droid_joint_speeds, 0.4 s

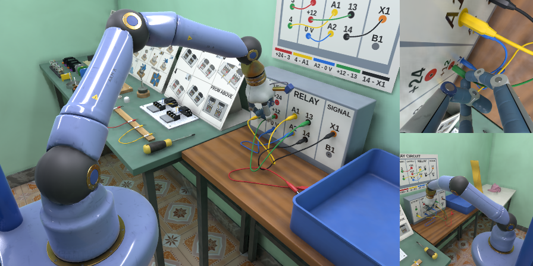R joints -39 50 -55 81 49 48 162, 688 48 115, 39 -4 -92, -92 10 -39, 13, tips 0 28 102, 7 3 143, -8 3 143. Torso joints 467. Base. Camera -34 -523 582, 53 68 -50, 78 -62 -2

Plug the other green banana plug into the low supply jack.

[0.04, 0.04, 0.01, -0.09, 0.00, 0.04, 0.02, 0.91, 0.000, 0.000, 0.000, 0.000, 0.000, 0.000, 0.000, 0.000, 0.000, 0.000, 0.000, 0.000, 0.000]
